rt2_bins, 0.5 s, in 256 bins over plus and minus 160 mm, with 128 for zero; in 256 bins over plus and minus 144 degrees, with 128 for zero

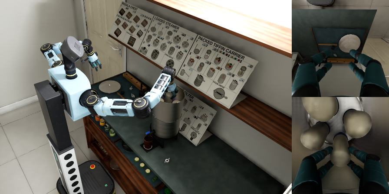R 568 -334 370, 27 12 -96, -43 90 0, 34, tips 19 -25 131, 19 25 131, -19 22 130, -19 -21 130. L 380 312 333, 29 0 -96, -1 100 0, 43, tips 19 29 131, 19 -30 131, -19 -29 130, -19 29 131. Base. Camera -360 -1163 1317, 52 59 -62, 78 -63 5

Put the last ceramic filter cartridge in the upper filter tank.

0 128 128 118 128 128 128 212 128 128 128 128 128 128 128 128 128 128 128 128 128 128 128 128 128 128 156 128 128 128 128 128 128 128 128 128 128 128 128 128 128 128
